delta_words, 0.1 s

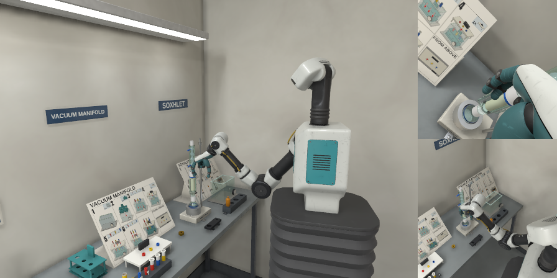R -46 466 1414, 0 100 2, -92 -1 39, 65, tips 15 7 124, 24 87 126, 6 87 125, -10 41 66, -21 39 60. Base. Camera 766, 0 19 98, 100 1 0

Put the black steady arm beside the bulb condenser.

R right 23 down 58 away 4 tipnear 1 cw 3 open 1t500500500i500500500m500500500l501500500 B500500500
